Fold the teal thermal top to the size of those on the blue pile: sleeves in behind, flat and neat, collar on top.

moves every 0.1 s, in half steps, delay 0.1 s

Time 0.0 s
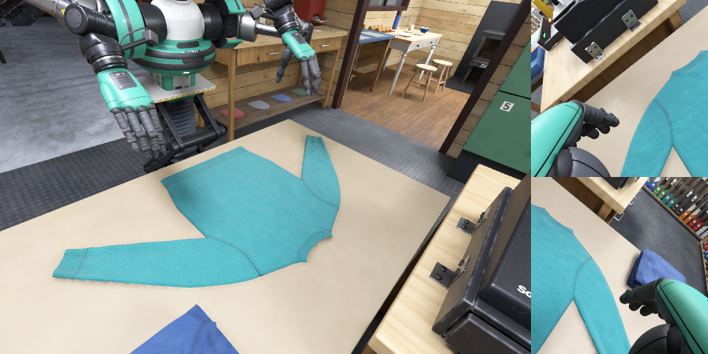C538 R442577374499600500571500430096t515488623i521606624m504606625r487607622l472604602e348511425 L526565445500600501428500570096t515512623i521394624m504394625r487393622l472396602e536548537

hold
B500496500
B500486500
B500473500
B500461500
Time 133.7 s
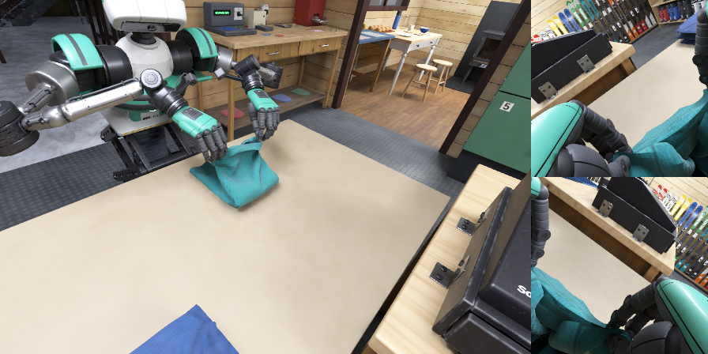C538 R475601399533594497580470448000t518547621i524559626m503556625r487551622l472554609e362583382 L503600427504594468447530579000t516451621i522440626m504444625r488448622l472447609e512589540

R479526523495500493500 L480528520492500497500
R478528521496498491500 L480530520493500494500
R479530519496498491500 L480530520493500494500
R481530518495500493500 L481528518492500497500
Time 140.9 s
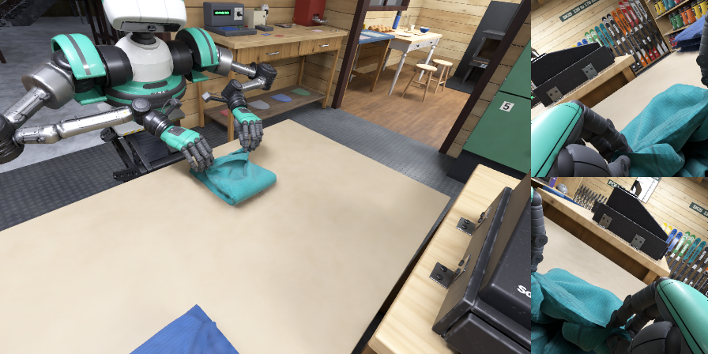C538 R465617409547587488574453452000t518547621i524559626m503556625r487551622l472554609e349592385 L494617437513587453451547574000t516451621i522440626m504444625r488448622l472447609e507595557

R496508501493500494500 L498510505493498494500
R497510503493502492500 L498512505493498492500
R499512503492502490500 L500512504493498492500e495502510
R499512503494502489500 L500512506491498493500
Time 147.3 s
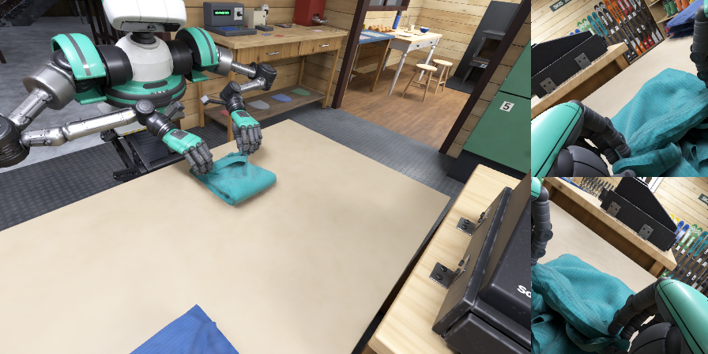C538 R464622411539592489578461452015t515532624i521562625m504562625r487560621l471563609e352593385 L492622439511592462450538578016t515469624i521438625m504437625r488440621l472436610e507595556

R513494506514498525500t500495500i500506500m500506500r500508500l501508500 L495494487524502512500t500505500i500494500m500494500r500492500l500493500
R512494504512498521500t500501500i500501500m500502500r500502500l501502500 L494494485522500513500t500502500i500498500m500498500r500497500l500496500
R516494503510500520500t500495500i500506500m500507500r500507500l500507500 L498494484519500512500t500508500i500492500m500492500r500492500l500491500e511492455
R515494501509500518500t500499500i500501500m500501500r500501500l500501500 L500494483517502511500t500503500i500497500m500498500r500498500l500497500
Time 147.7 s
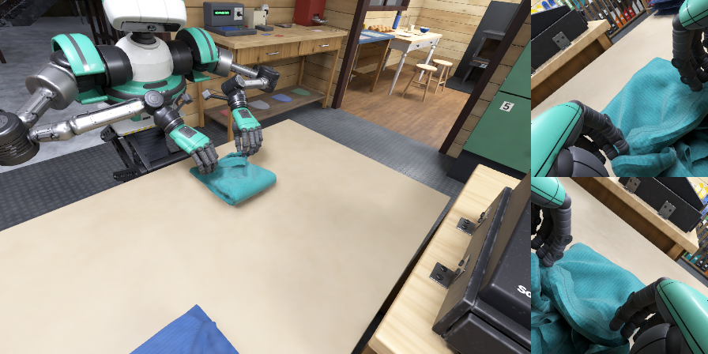C538 R466621412522597499584480450025t515526625i521567625m504567626r487567622l473569610e360590383 L491621438502598478448519583027t515474624i521432625m504432625r488431622l472430610e510595547

R517496500508498516500t500494500i500507500m500506500r500507500l500506500 L500494483514502510500t500507500i500493500m500493500r500493500l500493500
R515498501507498512500t500499500i500501500m500501500r500501500l500501500 L499498485512500508500t500502500i500497500m500498500r500497500l500498500
R513498499505500509500t500494500i500506500m500506500r500507500l500506500 L499500487508500505500t500508500i500492500m500493500r500492500l500493500
R509500501504500505500t500490500i500510500m500510500r500510500l500509500 L501500491506500504500t500511500i500489500m500489500r500489500l500489500
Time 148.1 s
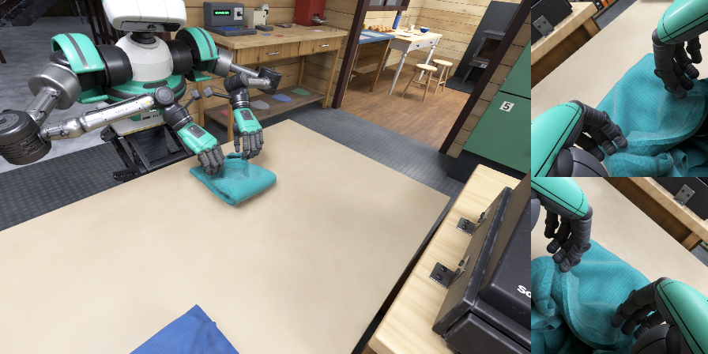C538 R469621413511599506586493450034t515522625i521571625m504571626r487572622l473574610e368588383 L491620435494599489447507585039t515480624i521426625m504426625r488425622l472423610e511594539

Rt500485500i500515500m500515500r500514500l500515499 Lt500516500i500484500m500484500r500485500l501489499
Rt500483500i500517500m500517500r500515500l500515498 Lt500513500i500487500m500487500r500487500l501492499
Rr500512500 Ll500494498
Rr500507500
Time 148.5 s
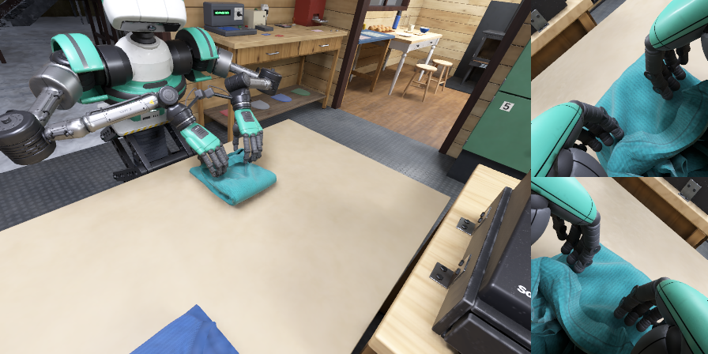C538 R470621413509599507586496449061t514509625i521585626m504586626r487585622l472588609e369588383 L491620434493599492447503585069t515495624i521411625m504411625r487411622l473413610e511594536

Rl500502500
hold
hold
hold
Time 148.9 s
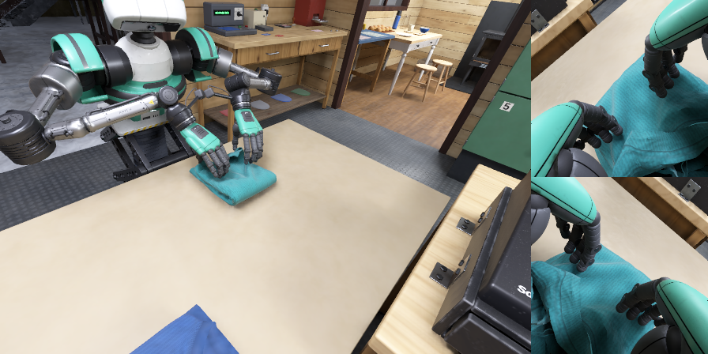C538 R470621413509599507586496449074t514502625i521592626m504592626r487592622l472593608e369588383 L491620434493599491447503585075t515498624i521408625m504408625r487408622l472407608e511594536

hold
hold
hold
hold
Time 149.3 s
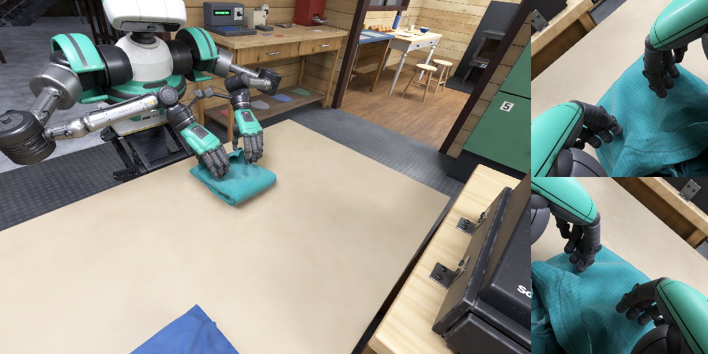C538 R470621413509599507586496449075t514502625i521592626m504592626r487592622l472593608e369588383 L491620434493599491447503585075t515498624i521408625m504408625r487408622l472406608e511594536

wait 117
R499500498498492505500 L501500502503508497500
R497500497495486508500 L501502502507516495500
R496502500497482508500 L501504504507518497500
R494504500500484504500 L500504506506516500500
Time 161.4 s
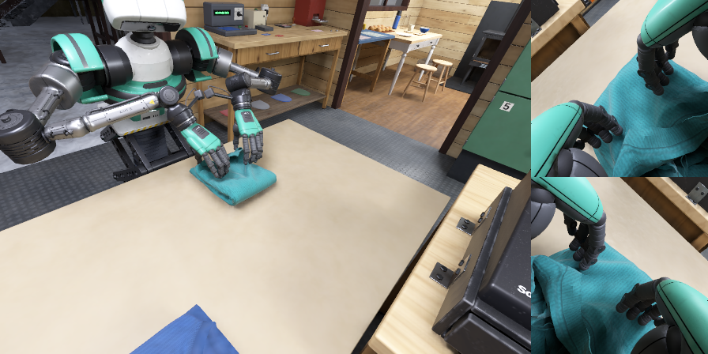C538 R470621413505600506589498455075t514502625i521592626m504592626r487592622l472593608e370588383 L491621434494600495454502589075t515498624i521408625m504408625r487408622l472406608e511593536

R489504504502486506500 L496504512505512502500
R485502510503490507500t501502500i500499500m500499500r500496500l500496501 L489502515508510503500
R482500513504492509500t501507500i500496500m500498499r500495500 L484500519510508503500
R479500517504494509500t501512500i500494500m500496499r500495500l500496501 L481498518510508503500
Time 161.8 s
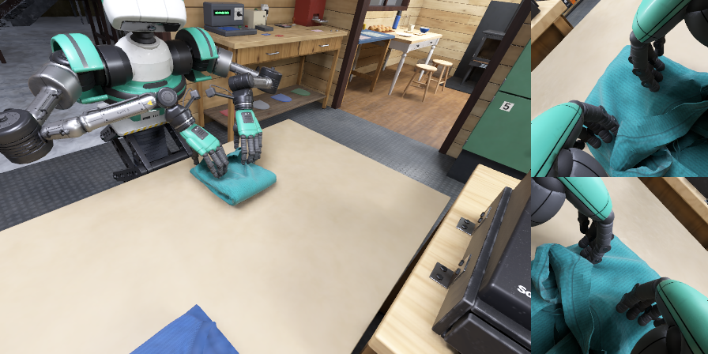C538 R467622414500600508593503463073t515503625i521591626m504592626r487590622l472591608e368588383 L490621437492600501461496592075t515498624i521408625m504408625r487408622l472406608e511593538

R477498519504496509500t500498500i500501500m500501500r500503500l501502500 L480498520508504505500
R478498521504498509500 L480498520508502505500
R480500520504500509500e506490498 L480498520510500503500
R480502520504500509500l499502499 L477500519510500503500
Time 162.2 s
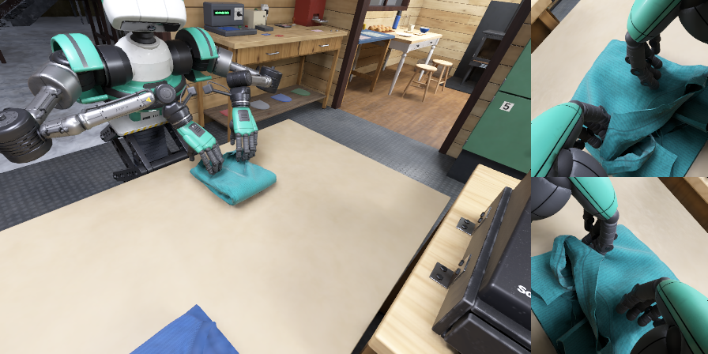C538 R462621418493599510593510466072t515504625i521591626m504591625r487591622l473592608e368587383 L486621441490599507464490593075t515498624i521408625m504408625r487408622l472406608e511592538

R480502520504500509500 L477502519510500503500
R478500521504500509500 L477500519510500505500e502492499
R478500521502500510500l500501500 L477500519510500505500
R478500521502500510500 L478500521510500503500
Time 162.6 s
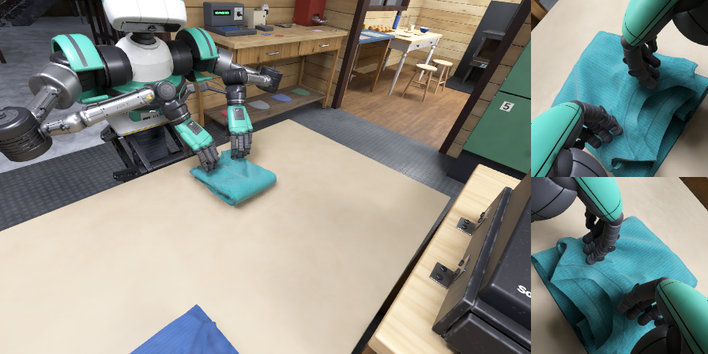C538 R458622422487598513593517466074t515502625i521591626m504592625r487592622l472593607e369586383 L481621445487598514464482592075t515498624i521408625m504408625r487408622l472406608e512592537

R481500522504500509500 L478502521508500503500
R480500520504498509500 L479498519508500503500
R480496520504498509500 L479496519510502505500
R480492520504500509500 L479490519510502505500
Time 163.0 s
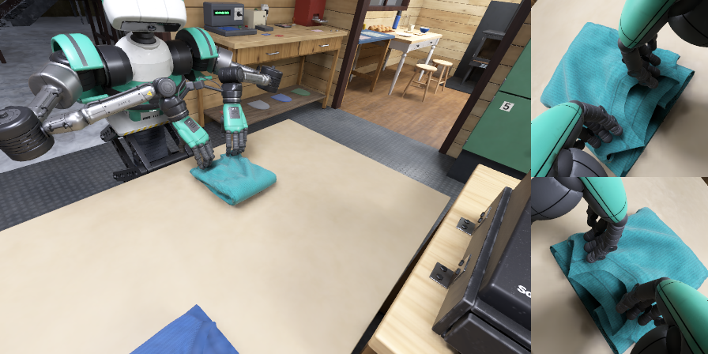C538 R454622427480597514591524467074t515502625i521591626m504592625r487592622l472594608e370585383 L476621450485597520465476591075t515498624i521408625m504408625r487408622l472406608e512591537

R480484516503500507500 L482484520508500503500
R478474510502500506500 L489474521505500502500
R477464500 L498464522
R477454490 L509454524
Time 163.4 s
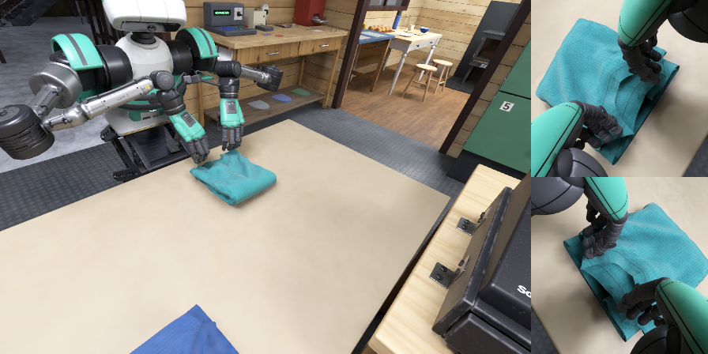C538 R449618430476596517590529468074t515502625i521591626m504592625r487592622l472594608e370584383 L473617454483595524466471589075t515498624i521408625m504408625r487408622l472406608e512590536

R472446476 L523446528499500498500
R467442463499500498500 L536442533497500499500
R463442452498500494500 L547442540495500498500
R461450448497500493500 L550448541492500497500
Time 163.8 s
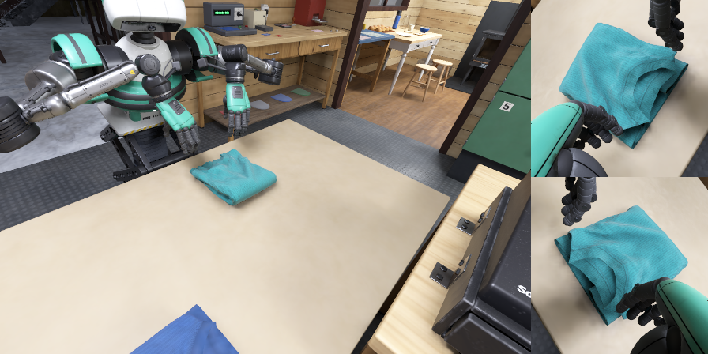C538 R443607424477596516591527467074t515502625i521591626m504592625r487592622l472594608e364580382 L479606460483596523466473590075t515498624i521408625m504408625r487408622l472406608e513585541

R474468465 L534466528
R490488485497500499500
hold
R502500499
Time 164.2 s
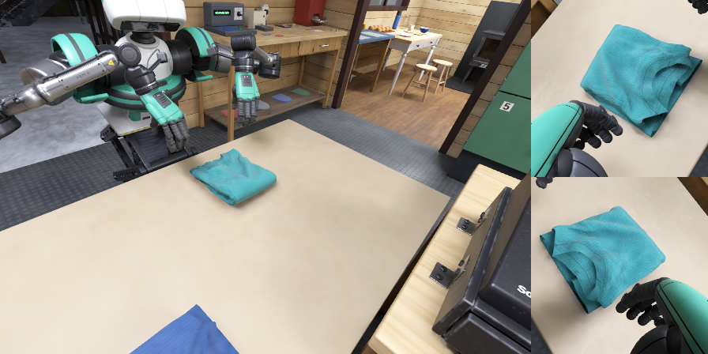C538 R439601418480597515591524467074t515502625i521591626m504592625r487592622l472594608e355577382 L485601465485597520465476591075t515498624i521408625m504408625r487408622l472406608e512582550

L500500500
hold
hold
hold
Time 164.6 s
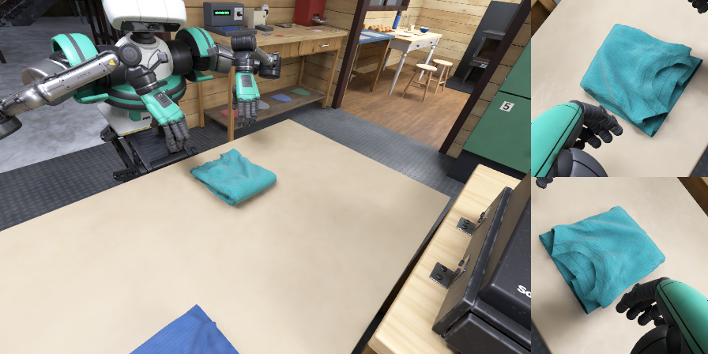C538 R439601418480597515591524467074t515502625i521591626m504592625r487592622l472594608e355577382 L485601464485597520465476591075t515498624i521408625m504408625r487408622l472406608e512582550

hold
Rt505502500i500504499
Rt532521499i501514497m500510500r500504500l500501500
Rt554547486i503533487m500525498r499519497l498505498
Rt551570468i505540479m500547487r498531492l494513493
Rt518579454i504536477m501549479r496545479l490524483
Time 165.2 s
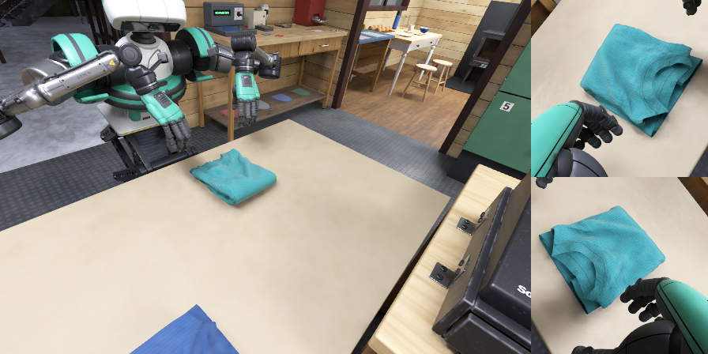C538 R439601418480597515591524467066t557530620i523614619m504609625r487603621l471596607e355577382 L485601464485597520465476591075t515498624i521408625m504408625r487408622l472406608e512582550

Rt489562459i503520484m501531483r496534480l490525480
Ri501509491m500513490l493517484
Rt487512493i501504496m500506494r499506494l497507492
Rt494504499m500505495r500503497l499502497
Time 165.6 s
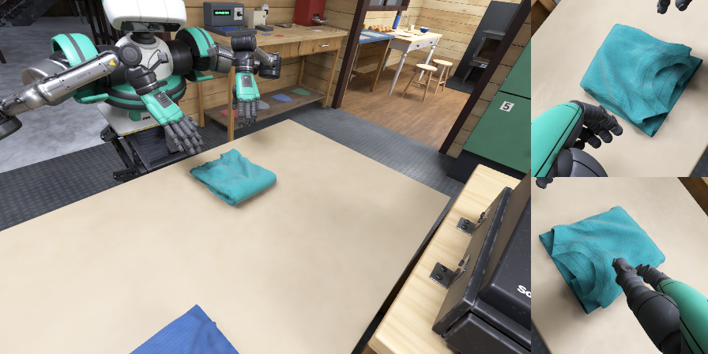C538 R439601418480597515591524467028t559602575i526641599m504649606r483643600l461620588e355577382 L485601464485597520465476591075t515498624i521408625m504408625r487408622l472406608e512582550

R501500497501498497500t497502500l499502497
R507498495500494496500t498501500i500500499
R512496491502490493500i500501498
R517496489501488491500
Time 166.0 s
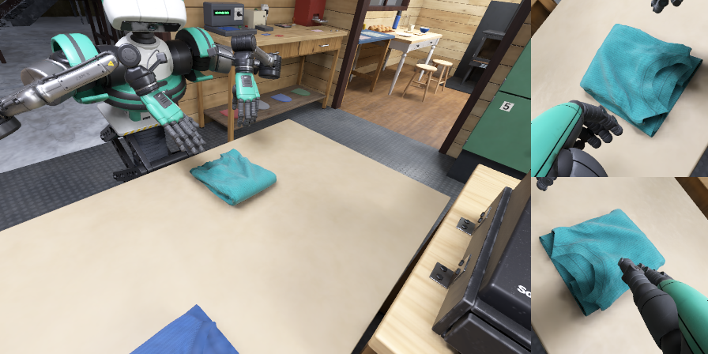C538 R440601417482597514593522469029t556604574i527643598m504653602r483645598l460622585e355578382 L485601464485597520465476591075t515498624i521408625m504408625r487408622l472406608e512582550

R519498488500488489500i500501498
R524500489499488487500t501500500i500502497e492500501
R526500490501486487500i500502497
R528502489501484487500i500502497
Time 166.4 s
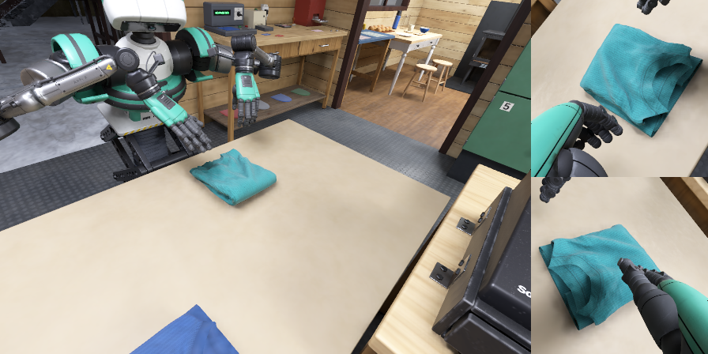C538 R445601415488598513596515478028t556604574i526641600m504653602r483645598l460623585e354578382 L485601464485597520465476591075t515498624i521408625m504408625r487408622l472406608e512582550

R532506488501484487500t498501500
R534508489501484485500t499500500
R538510488501482485500
R539512490500482483500
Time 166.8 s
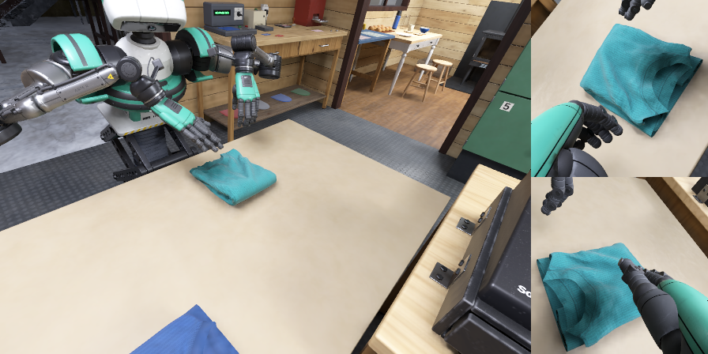C538 R452602412496599513599505490028t555604574i526641600m504653602r483645598l460623585e354581382 L485601464485597520465476591075t515498624i521408625m504408625r487408622l472406608e512582550

R541516491500482483500
R544518492502482482500
R546520491502480482500
R547522493502480482500
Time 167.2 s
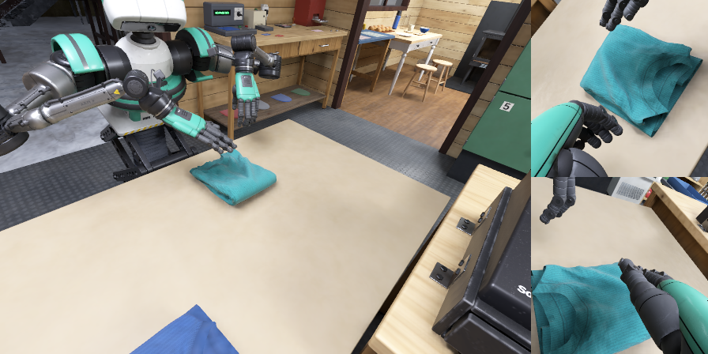C538 R461606410506599513600494503028t555604574i526641600m504653602r483645598l460623585e356584383 L485601464485597520465476591075t515498624i521408625m504408625r487408622l472406608e512582550

R547522493500480483500
R545524494500482483500
R544526496502482482500
R544526496502480482500
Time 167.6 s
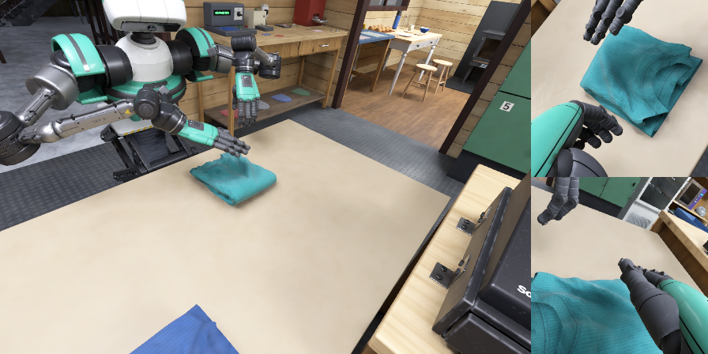C538 R471611409516598515597482517028t555604574i526641600m504653602r483645598l460623585e360590383 L485601464485597520465476591075t515498624i521408625m504408625r487408622l472406608e512582550

R543526494500480483500
R542528497500482483500
R538528498502482482500
R533526498503482484500
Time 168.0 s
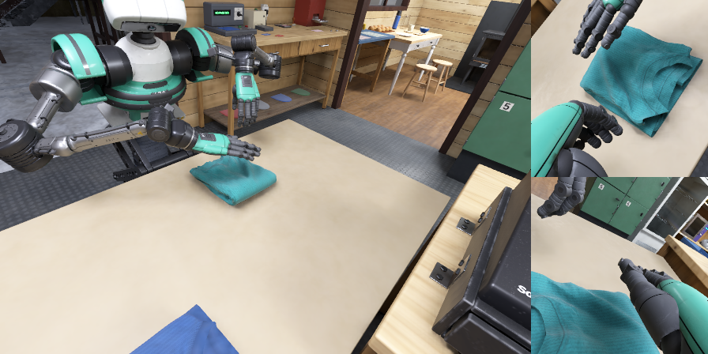C538 R480617408525595519591471530028t555604574i526641600m504653602r483645598l460623585e365595385 L485601464485597520465476591075t515498624i521408625m504408625r487408622l472406608e512582550

R529524498501484485500e521520509
R527524498501484485500
R525522499501484487500
R521522499499486487500 L498500501
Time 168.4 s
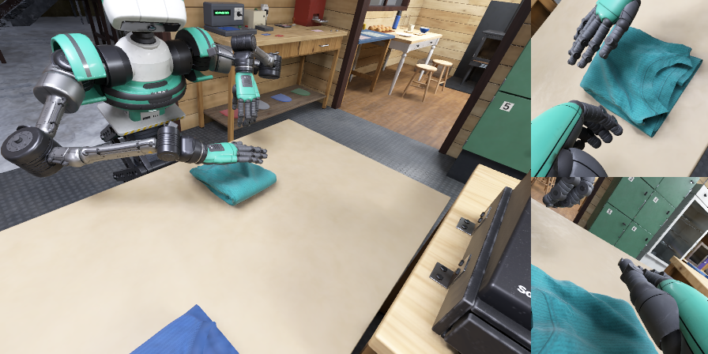C538 R486622408532592523583461540028t555604574i526641600m504653602r483645598l460623585e370600387 L485601464485597520465476591075t515498624i521408625m504408625r487408622l472406608e512582550

R519518499499486487500
R515518499500488489500
R513514499500490489500
R509514501501490491500
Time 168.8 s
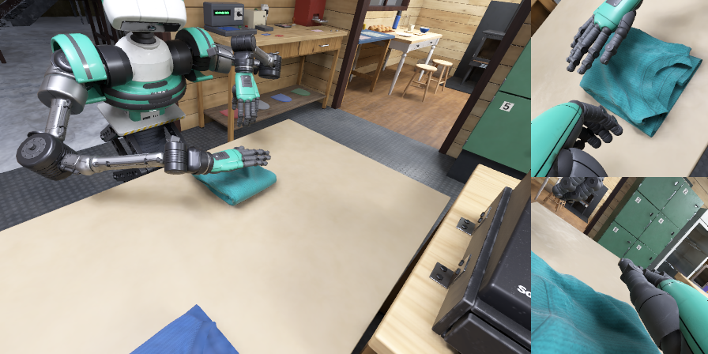C538 R490626407537589526575454548028t555604574i526641600m504653602r483645598l460623585e374605390 L485601464485597520465476591075t515498624i521408625m504408625r487408622l472406608e512582550

R506512500500492494500
R502512499
R500514500
R500516500
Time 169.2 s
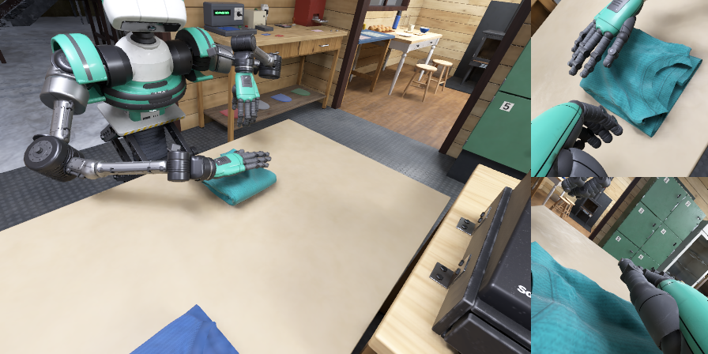C538 R491629407539588528571452551028t555604574i526641600m504653602r483645598l460623585e376608391 L485601464485597520465476591075t515498624i521408625m504408625r487408622l472406608e512582550

R500520500
R500520500
R500522500
R500522500
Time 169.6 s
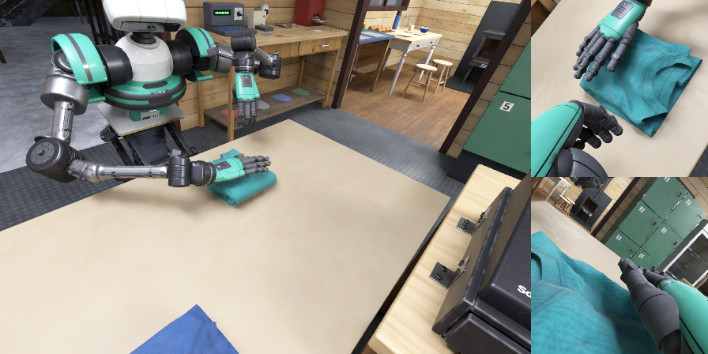C538 R491633407539588528571452551028t555604574i526641600m504653602r483645598l460623585e376609392 L485601464485597520465476591075t515498624i521408625m504408625r487408622l472406608e512582550

R500522500
R500520500
R500518500
R500516500
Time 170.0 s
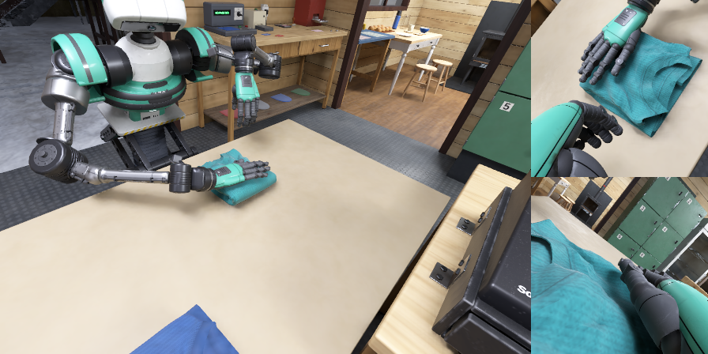C538 R491638407539588528571452551028t555604574i526641600m504653602r483645598l460623585e376611393 L485601464485597520465476591075t515498624i521408625m504408625r487408622l472406608e512582550

R500510500
hold
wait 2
R498502501
hold
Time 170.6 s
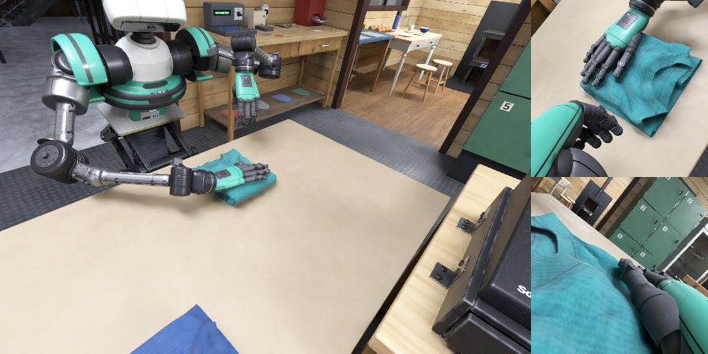C538 R491639407539588528571452551028t555604574i526641600m504653602r483645598l460623585e376612394 L485601464485597520465476591075t515498624i521408625m504408625r487408622l472406608e512582550

R500504500
R500506500e500496496
R500508500
R499506498
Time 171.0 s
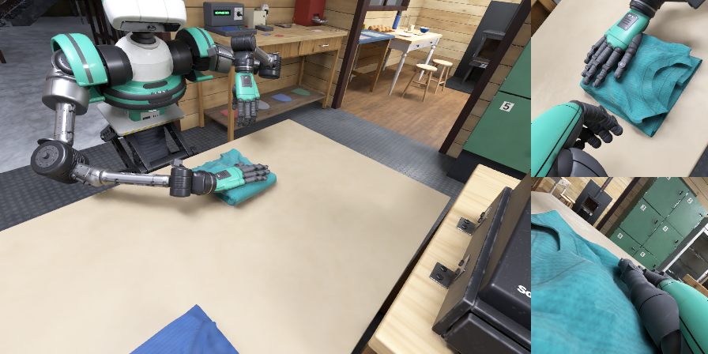C538 R491641407539588528571452551028t555604574i526641600m504653602r483645598l460623585e376612394 L485601464485597520465476591075t515498624i521408625m504408625r487408622l472406608e512582550

R500506500498500501500
R498506501
R498504501
R500504500501500502500
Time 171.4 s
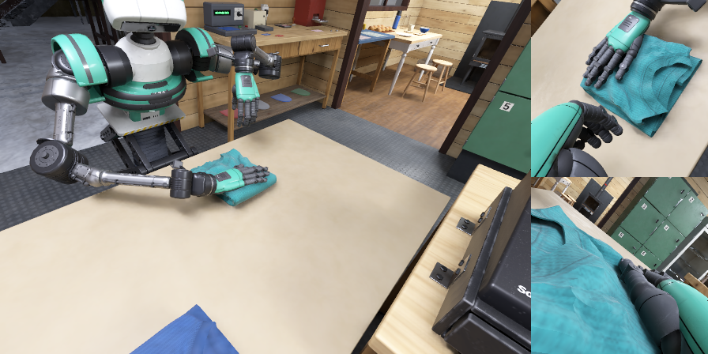C538 R491642407539588527571452551028t555604574i526641600m504653602r483645598l460623585e376612394 L485601464485597520465476591075t515498624i521408625m504408625r487408622l472406608e512582550

R500502500
hold
hold
hold
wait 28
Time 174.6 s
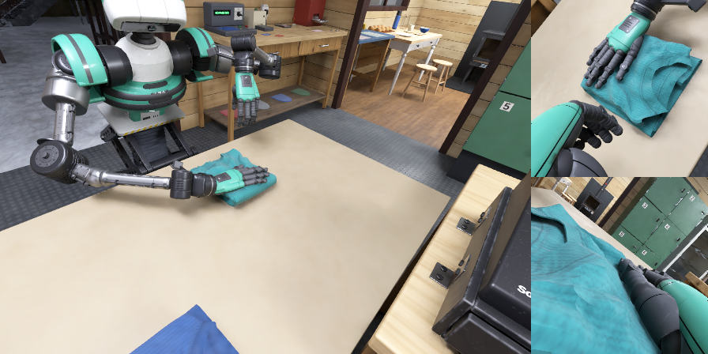C538 R491642407538588527572453551028t555604574i526641600m504653602r483645598l460623585e376612394 L485601464485597520465476591075t515498624i521408625m504408625r487408622l472406608e512582550

hold
Ri500502497
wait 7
R500502500
R500504500
R500504500
R500504500
R500504500r500500499
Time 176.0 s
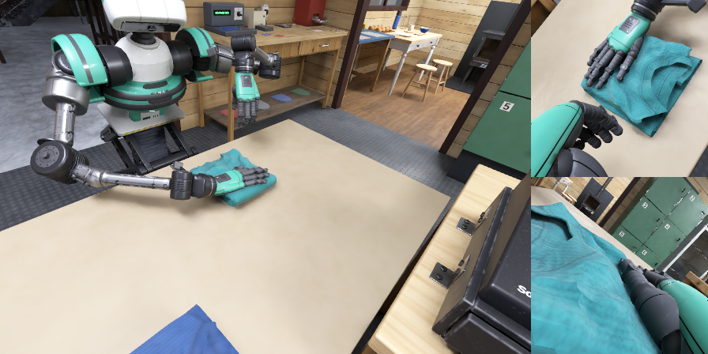C538 R491643407538588527572453551028t555604574i526641600m504653602r483645598l460623585e376612394 L485601464485597520465476591075t515498624i521408625m504408625r487408622l472406608e512582550

R500504500
hold
Rr499500499
Rr499500498
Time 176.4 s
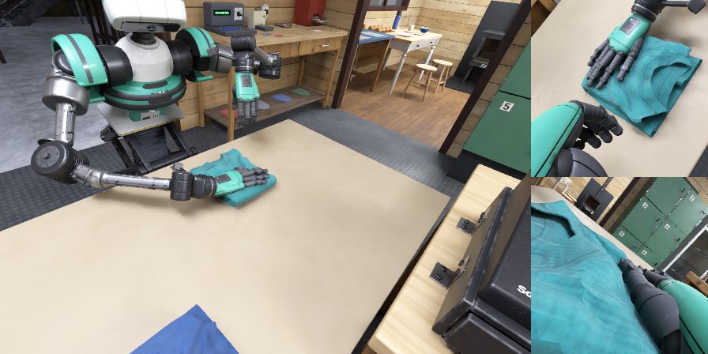C538 R491644407539588527572453551028t555604574i526641600m504653602r483643601l460623585e376613394 L485601464485597520465476591075t515498624i521408625m504408625r487408622l472406608e512582550

Rr499500498
Rr499504493
Rr500501496
Rr500506489
Rr500505490
Ri501503496r500504494
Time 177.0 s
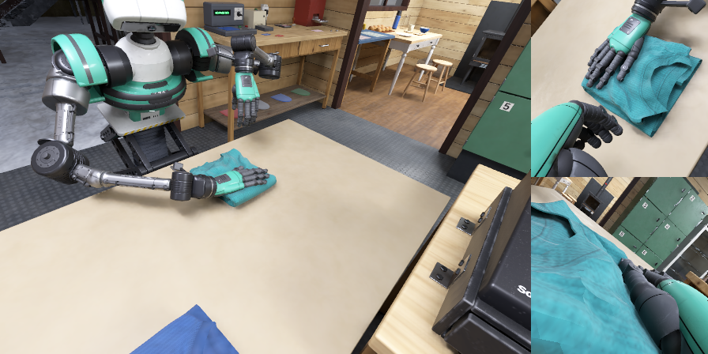C538 R491644407538588527572453551028t555604574i526641600m504653602r482644597l460623585e376613394 L485601464485597520465476591075t515498624i521408625m504408625r487408622l472406608e512582550

Ri501504495r500498504
Ri501504494r500496507
hold
Ri500502497r500498503
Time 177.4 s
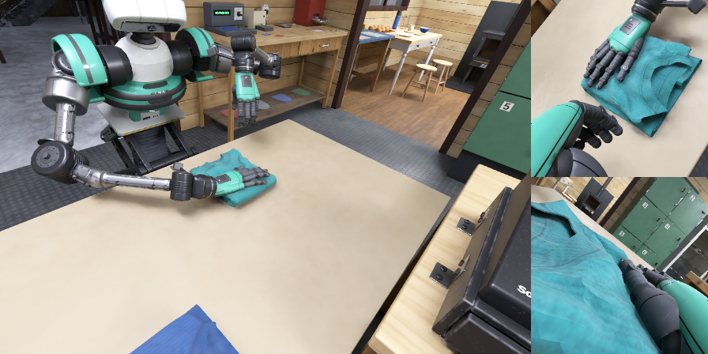C538 R491644407538588527572453551029t555604574i527643598m504653602r482646595l460623585e376613394 L485601464485597520465476591075t515498624i521408625m504408625r487408622l472406608e512582550

Ri500501498r500500501
hold
Ri500501498
Rt499500500
Rt498501500
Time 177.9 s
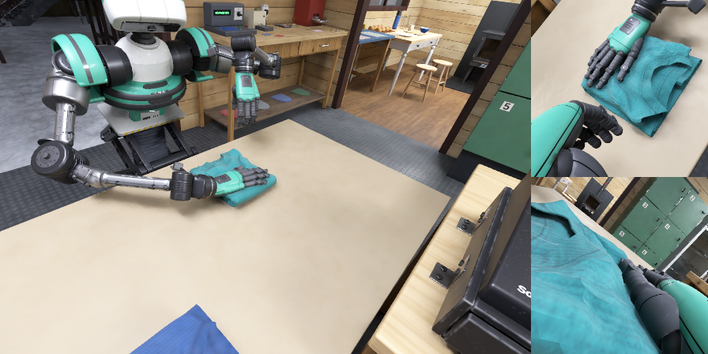C538 R491644407538588527572453551028t555604574i526641600m504653602r482646597l460623585e376613394 L485601464485597520465476591075t515498624i521408625m504408625r487408622l472406608e512582550

R501502502
Rt498501500i501503496
Rt498501500i501503495
Ri501504495r500499501
Rt499500500i500504494
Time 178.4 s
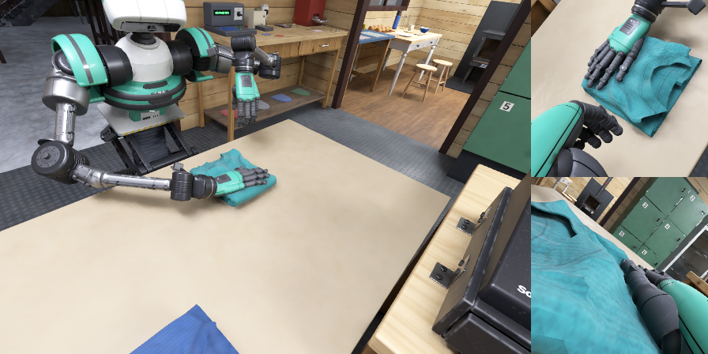C538 R491644407538588527572453551028t553605574i527642599m504653602r482646597l460623585e376613394 L485601464485597520465476591075t515498624i521408625m504408625r487408622l472406608e512582550

Ri500503496r501499501
Ri500502498
Rt501499500
hold
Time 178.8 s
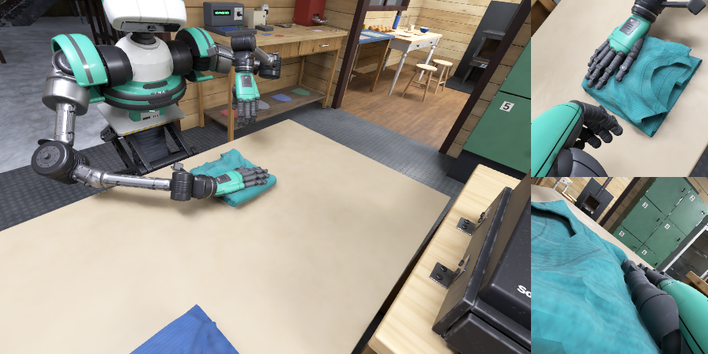C538 R491644407538588527572453551029t552605574i527644597m504653602r483645597l460623585e376613394 L485601464485597520465476591075t515498624i521408625m504408625r487408622l472406608e512582550

Ri500501499
R500498500t499500500
R500492500t498501500
R498486501t497501500
R498482501498500501500
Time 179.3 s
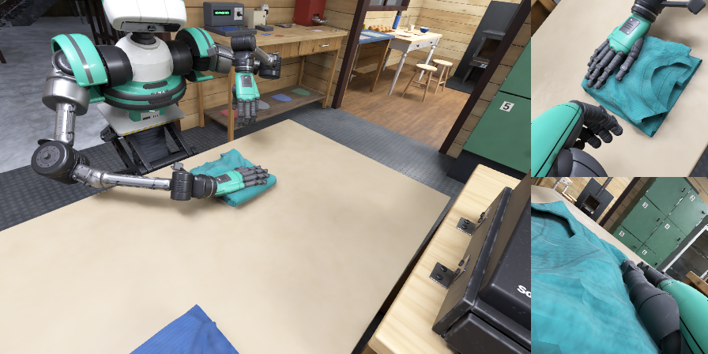C538 R491643407538588527572453551030t552605574i527645595m504653602r483645597l460623585e376613394 L485601464485597520465476591075t515498624i521408625m504408625r487408622l472406608e512582550

R500478500t502500500
R500476500t503499500
R498476501t504499500
R498476501t503499500r499500500
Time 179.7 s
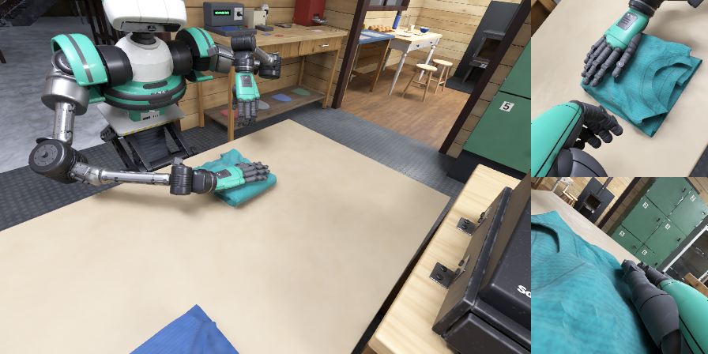C538 R491639407538589527572454552029t552605574i527645595m504653602r483645598l460623585e376611393 L485601464485597520465476591075t515498624i521408625m504408625r487408622l472406608e512582550

R500474500
R500474500
R498478501499500503500
R498480501
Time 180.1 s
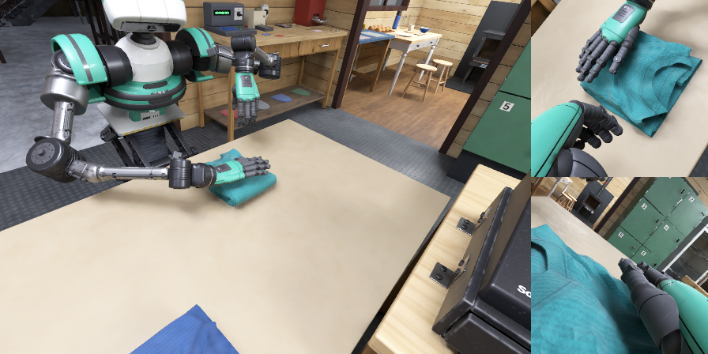C538 R491634407538588527572453551030t555604574i527645595m504653602r482645598l460623585e376609392 L485601464485597520465476591075t515498624i521408625m504408625r487408622l472406608e512582550

R500482500
R500482500
R497484499500502500500
R496484500499506503500
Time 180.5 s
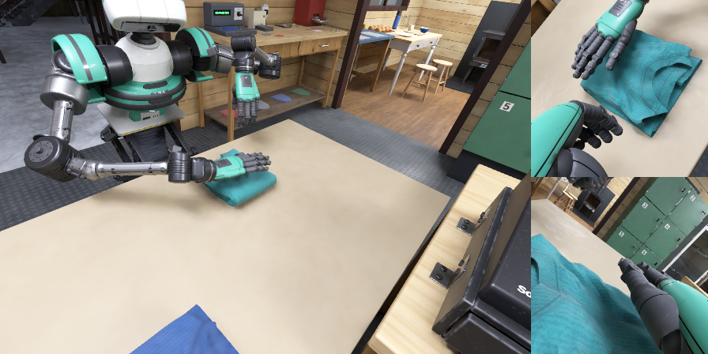C538 R491631407537589526573455552030t555604574i527645595m504653602r482645598l460623585e376608391 L485601464485597520465476591075t515498624i521408625m504408625r487408622l472406608e512582550

R495484498498508505500
R493482498498510507500
R488480496499512509500
R481478494499514509500e477472485
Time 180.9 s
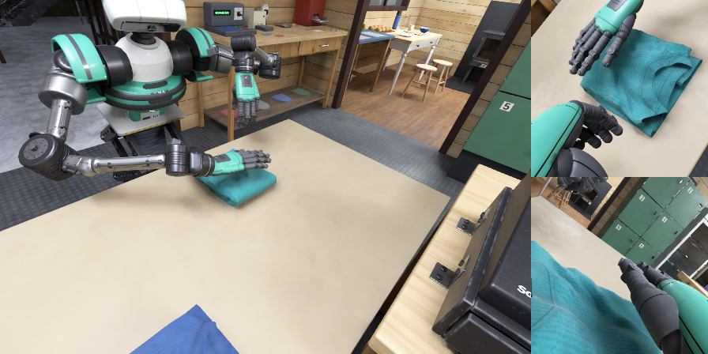C538 R490627407536590524577457548030t555604574i527645595m504653602r482645598l460623585e374605390 L485601464485597520465476591075t515498624i521408625m504408625r487408622l472406608e512582550

R476474494497516510500
R472472494497516510500
R467472493497516510500
R462472491497516510500
